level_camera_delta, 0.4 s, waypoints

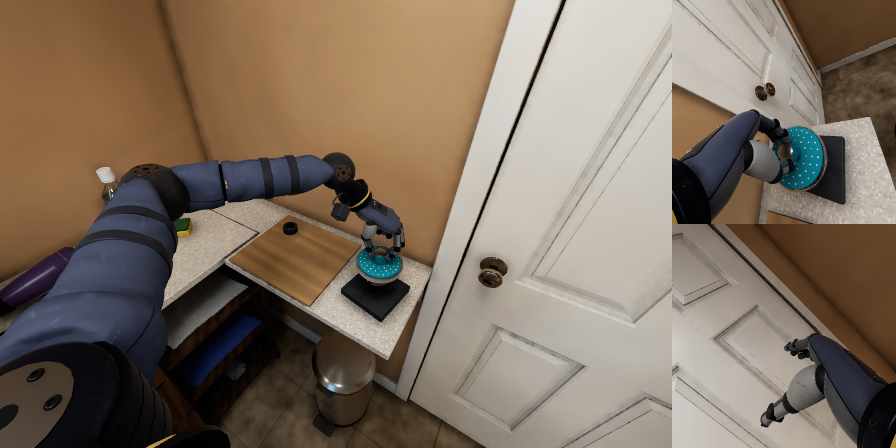R 588 123 89, 35 -2 94, 92 -18 -35, 96, tips 15 -12 123, 21 106 124, 4 106 125, -13 107 122, -28 104 102. L 102 450 472, -1 100 1, -99 -1 12, 19, tips 16 -31 124, 23 -64 125, 6 -64 125, -10 -42 56, -22 -41 51. Base. Head 33 38. Camera 596, 0 61 79, 100 0 0

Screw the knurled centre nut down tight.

R501500499 L501499499499597500484t500472488i498512496m500512495r500499499l501500500 B500500500 E497500
